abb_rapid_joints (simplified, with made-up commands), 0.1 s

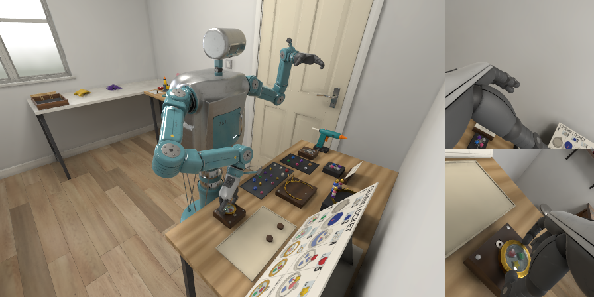R joints 76 46 -94 120 52 -115 158, 400 -279 35, 0 1 -100, 12 -99 -1, 32, tips 15 14 109, 16 79 109, 6 45 63. L joints 18 61 62 132 99 -83 90, 353 347 498, 45 -86 -24, -89 -46 -2, 96, tips 15 12 123, 21 -106 124, 4 -106 125. Torso joints 280. Base. Camera 783 -726 636, -59 64 -49, 73 68 0
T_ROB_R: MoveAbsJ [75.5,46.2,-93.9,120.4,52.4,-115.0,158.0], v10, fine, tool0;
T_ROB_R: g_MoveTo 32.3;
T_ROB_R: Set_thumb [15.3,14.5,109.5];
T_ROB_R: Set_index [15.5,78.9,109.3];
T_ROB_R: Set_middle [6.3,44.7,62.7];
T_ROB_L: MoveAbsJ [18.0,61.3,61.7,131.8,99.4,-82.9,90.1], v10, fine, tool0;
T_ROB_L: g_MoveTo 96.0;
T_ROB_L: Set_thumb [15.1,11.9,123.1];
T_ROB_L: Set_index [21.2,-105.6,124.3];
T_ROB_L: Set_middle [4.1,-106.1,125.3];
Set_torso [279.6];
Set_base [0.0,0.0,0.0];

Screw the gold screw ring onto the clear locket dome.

T_ROB_R: MoveAbsJ [76.7,44.6,-94.4,117.4,57.2,-115.6,163.7], v150, fine, tool0;
T_ROB_R: g_MoveTo 17.3;
T_ROB_R: Set_thumb [17.1,18.8,109.4];
T_ROB_R: Set_index [16.0,74.7,108.6];
T_ROB_R: Set_middle [6.3,44.8,62.7];
T_ROB_L: MoveAbsJ [17.9,61.3,61.7,131.8,99.4,-82.9,90.1], v10, fine, tool0;
